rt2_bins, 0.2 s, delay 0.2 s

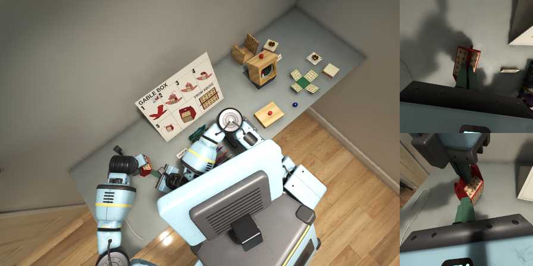R 540 92 938, 80 29 -53, 33 -94 -2, 0. L 618 109 938, 14 -5 -99, -37 -93 0, 3. Base. Camera 290 -23 1807, 23 -19 -95, -76 -65 -6

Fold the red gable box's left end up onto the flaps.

0 128 128 128 128 128 128 255 116 157 119 126 126 94 255 128 128 128
